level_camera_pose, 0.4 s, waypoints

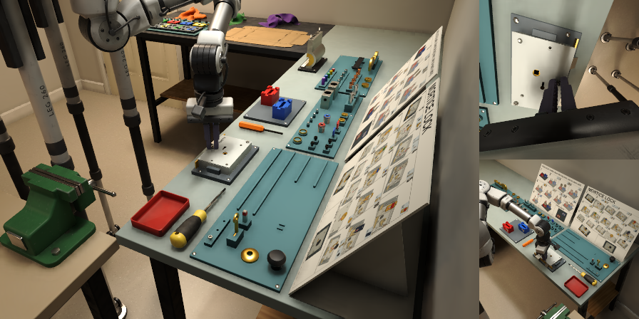R -78 487 795, 0 100 0, -100 0 -1, 8. Camera 529, -1 56 83, 100 2 0
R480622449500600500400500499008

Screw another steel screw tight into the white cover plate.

R480622449500600500440500580000
